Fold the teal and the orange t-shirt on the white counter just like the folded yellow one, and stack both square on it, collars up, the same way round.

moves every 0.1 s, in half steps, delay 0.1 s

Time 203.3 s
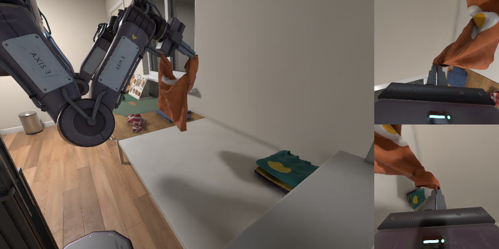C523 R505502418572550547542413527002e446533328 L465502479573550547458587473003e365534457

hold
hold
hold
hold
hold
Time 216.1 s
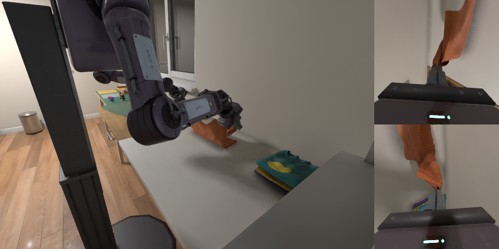C523 R560582429558571539559430539002e482533331 L501582517559571538441570460003e380525497

R459542473496500504500 L459542473497500506500
R459542473496500504500 L459540473496498504500
R459542472497500506500 L457542472496500504500
R457542472497500506500 L459540472496500504500
R457540472496500504500 L459540472496500504500
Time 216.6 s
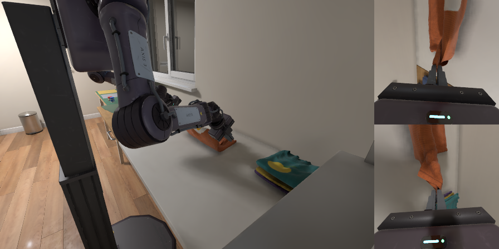C523 R549594422555575537563434542002e477531325 L490594510555575536437566459003e375524496

R459540470496500504500 L457540470497500506500
R459540472496500504500 L457540472497500506500
R459540472496500504500 L457540472496500504500
R457538470497500506500 L459540472496500504500
R455538470497500506500 L457538470497500506500
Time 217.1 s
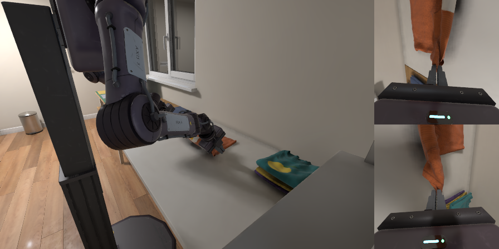C523 R537606414551579534566438544002e472529320 L479605502551579534434562456003e370523493

R457536470496500504500e477498492 L457536470497500506500
R457534470496500504500 L455534470497500506500
R453532468495500507500 L453530468497500506500
R451528466495500509500 L451528466495500507500
R451526466495500509500 L451526466495500509500
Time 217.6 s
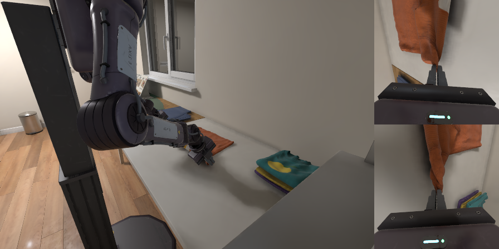C523 R525615406547583531569444546002e467528317 L467615494547583531431556454003e366523491

R449522466495500509500 L449522466495500509500
R451518466495500509500 L451518466495500509500
R470510479 L470510479
R489504493 L489504491
R500500500498500500500
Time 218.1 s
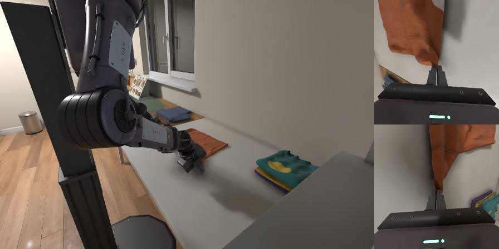C523 R514620399541587528572450548002e464525313 L456620487542587528428550452003e362521489

R500500500
hold
hold
hold
hold
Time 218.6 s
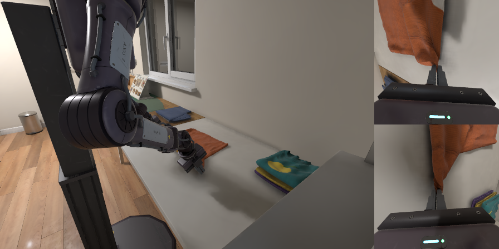C523 R514620399541587527572450548002e464525313 L456620487541587528428550452003e362521489

R498504496500500502500 L496504498498500500500
R495508494498500502500 L494508499498500502500
R495510494498500502500 L492510499498498504500
R495508494498500504500 L494510497496498504500
R496504496
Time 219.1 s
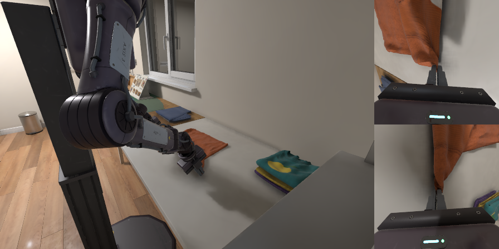C523 R514622398540588527573452549002e464525313 L455622487539588527427548451003e362521489

hold
R498500498
hold
hold
R498500498500500500534 L498500500500500500533
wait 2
R500498500 L498498498
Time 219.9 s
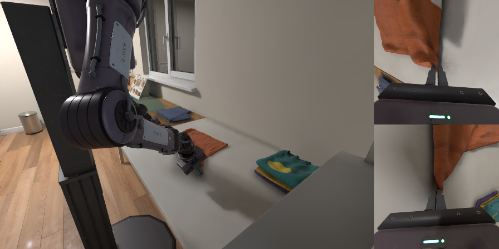C523 R513623398539588526574453549002e464525313 L455623487539588526427547450012e362521489

hold
hold
hold
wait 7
R491480489496500504500 L488480495498502504500
R486462479493500509500 L475462494495502509500
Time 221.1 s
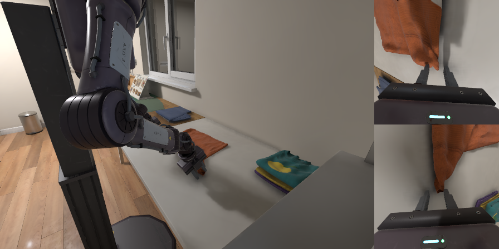C523 R514623398539588526574453549036e464525313 L454623487539588526427547450036e362521489

R486458479491500511500 L477458494493500511500
R491462489493502511500 L485462493493500513500
R496466500493500511500 L500464496491502513500
R499468510493500511500 L512466499491500511500
R504466522493500511500 L524468498493500509500
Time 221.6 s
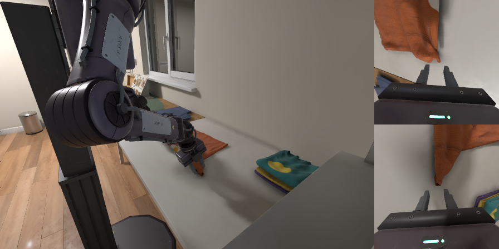C523 R511613395530593520578464552036e464521309 L451612486530593520422536449036e358516493

R505466530493500511500 L534468497495500509500
R505470536493500511500 L540468498493500511500
R508472541495500509500 L544472500493500511500
R508478543493500509500 L544478500493500511500
R508482543493500511500 L544484500493500511500
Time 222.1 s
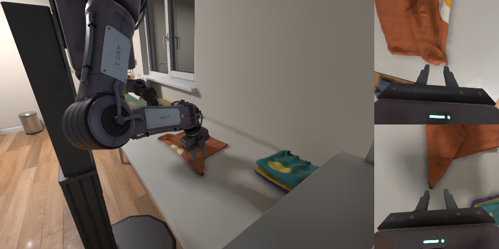C523 R513604403521597514581475553036e460530319 L460604486521597514419525446036e365526485

R508488541495500510500 L542490498495500510500
R505496538495500509500 L540496498495502509500
R505500536493500509500 L538500499495502509500
R505502538495500509500 L538504499495500509500
R507506537495500509500 L540506498495500509500
